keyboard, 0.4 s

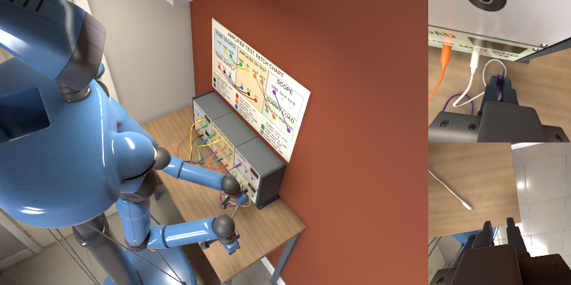R 61 1165 477, 12 99 7, 52 -1 -85, 26. L 145 1257 754, 36 91 22, 52 0 -85, 11. Base. Camera 1318, 0 74 67, 100 0 0

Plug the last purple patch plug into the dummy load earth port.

L> d11 w6 x11
